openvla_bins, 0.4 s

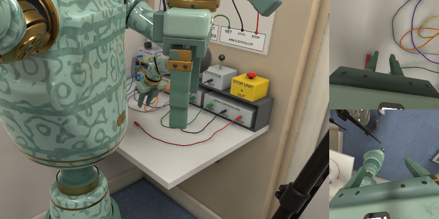R 29 -14 407, -4 90 42, -21 41 -89, 110. L -89 -27 1293, -29 69 66, 79 -22 57, 32. Base. Camera 611, 4 -90 -43

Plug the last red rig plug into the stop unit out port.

128 128 128 128 128 128 255 114 173 101 146 88 122 74 128 128 128
